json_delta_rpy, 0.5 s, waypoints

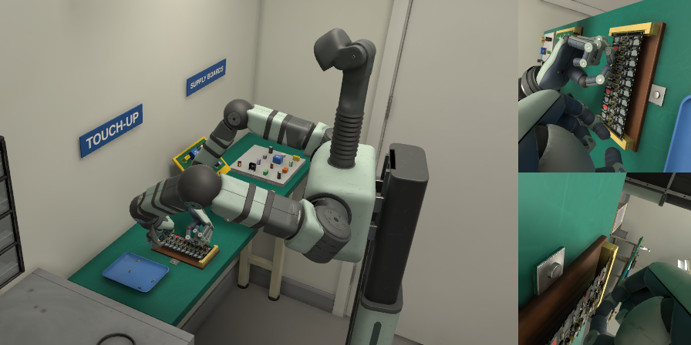R 430 -34 33, 21 79 -57, -97 25 -1, 0, tips 14 32 90, 16 44 92, 6 37 58, -8 35 51. L 521 31 77, 37 -15 -92, 52 85 7, 4, tips 14 -27 91, 15 -51 92, 5 -37 62, -8 -34 55. Base. Camera 89 1257 1049, 11 -86 -49, -98 -18 8

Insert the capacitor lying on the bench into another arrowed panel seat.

{"right": {"position": {"x": 0.8, "y": -0.5, "z": -2.7}, "thumb": {"thumb_x": 1.0, "thumb_y": 2.6, "thumb_z": -1.3}, "index": {"index_x": 0.3, "index_y": -3.9, "index_z": -1.7}, "middle": {"middle_x": -0.1, "middle_y": 0.0, "middle_z": -0.1}, "ring": {"ring_x": 0.0, "ring_y": 0.1, "ring_z": -0.5}}, "left": {"position": {"x": 0.2, "y": 0.6, "z": -0.3}, "thumb": {"thumb_x": 0.1, "thumb_y": -0.1, "thumb_z": 0.0}, "index": {"index_x": 0.0, "index_y": 0.1, "index_z": -0.1}, "middle": {"middle_x": 0.0, "middle_y": -0.1, "middle_z": 0.2}, "ring": {"ring_x": 0.0, "ring_y": 0.0, "ring_z": 0.1}}, "base": {"forward": -0.1, "left": 0.0, "turn_left": 0.0}}
